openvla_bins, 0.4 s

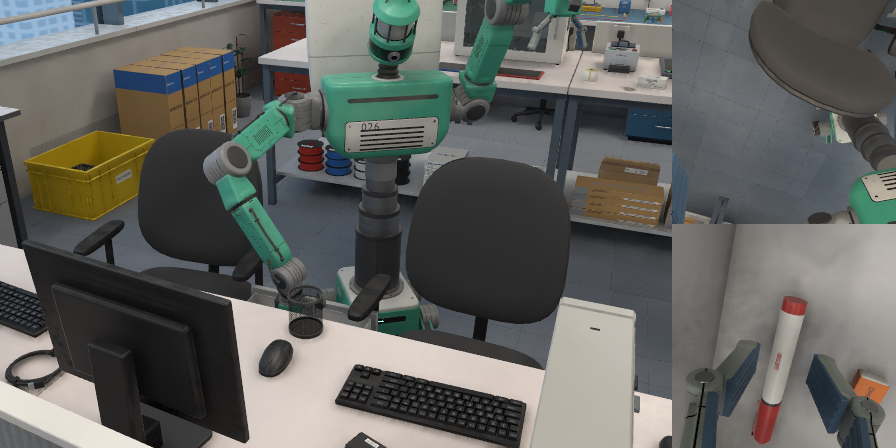R -117 312 1971, 4 81 58, -31 57 -76, 35. L 546 -433 1699, -1 90 43, -98 9 -20, 116. Base. Camera 1171, 1 -90 -43

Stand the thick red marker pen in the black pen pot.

135 144 135 128 127 129 0 128 128 128 128 128 128 255 128 128 128
